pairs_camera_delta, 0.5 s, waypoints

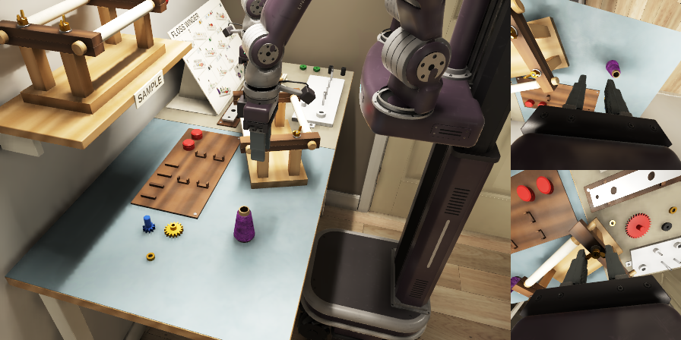R -6 -252 1171, -3 78 63, 40 -57 72, 35. L 11 -45 855, -1 78 62, -26 60 -76, 36. Base. Camera 700, 1 -78 -63

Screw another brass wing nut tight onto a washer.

R: position x=+0 y=+6 z=+5 grip=-10 | L: rotation rx=-0.1 ry=+0.0 rz=+0.0 | base forward=+0 left=+0 turn_left=+0.0
